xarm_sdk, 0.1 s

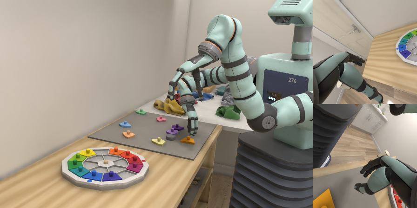R 298 -267 83, 1 -1 -100, 32 95 -1, 26, tips 13 20 104, 20 58 105, 6 58 105. L 574 52 327, 0 0 -100, -100 0 0, 81, tips 13 10 103, 18 -89 104, 3 -89 105. Base. Camera 1074 733 504, -50 -83 -24, -87 50 8
right.set_servo_cartesian([297.5, -267.3, 82.8, -179.6, 0.5, 161.3])
right.set_gripper_position(271)
right.move_thumb(12.8, 20.1, 104.4)
right.move_index(19.8, 58.3, 104.9)
right.move_middle(5.8, 58.5, 105.2)
left.set_servo_cartesian([574.5, 52.1, 326.9, 179.9, 0.1, -90.0])
left.set_gripper_position(850)
left.move_thumb(12.7, 10.3, 103.3)
left.move_index(17.8, -89.0, 104.3)
left.move_middle(3.4, -89.5, 105.3)
base.move(0.0, 0.0, 0.0)

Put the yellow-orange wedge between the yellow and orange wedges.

right.set_servo_cartesian([269.8, -307.2, 73.2, -179.5, -0.2, 174.8])
right.set_gripper_position(268)
right.move_thumb(13.0, 20.0, 104.5)
right.move_index(19.8, 57.9, 104.9)
left.set_servo_cartesian([574.8, 52.2, 326.7, 179.9, 0.1, -90.0])
base.move(0.0, 0.1, 0.0)
